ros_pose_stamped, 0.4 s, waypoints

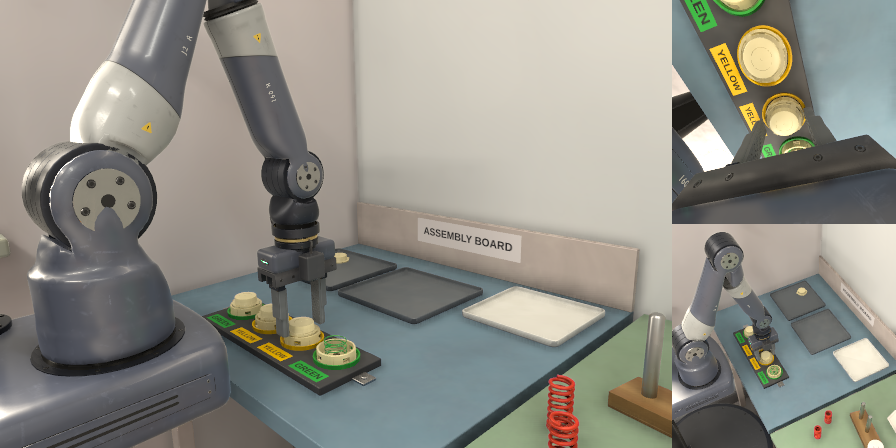R 331 1 44, 0 0 -100, 100 -1 0, 56. Base. Camera -101 -600 365, 63 74 -23, 76 -65 -4
pose: {position: {x: 0.3315, y: 0.0009, z: 0.0443}, orientation: {x: -0.710, y: -0.704, z: -0.001, w: 0.001}}
gripper: {position: 0.0565}
base: {forward: 0.0000, left: 0.0000, turn_left: 0.000}

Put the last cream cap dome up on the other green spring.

pose: {position: {x: 0.3665, y: 0.0319, z: 0.0739}, orientation: {x: -0.729, y: -0.684, z: -0.001, w: 0.000}}
base: {forward: 0.0000, left: -0.0001, turn_left: 0.000}
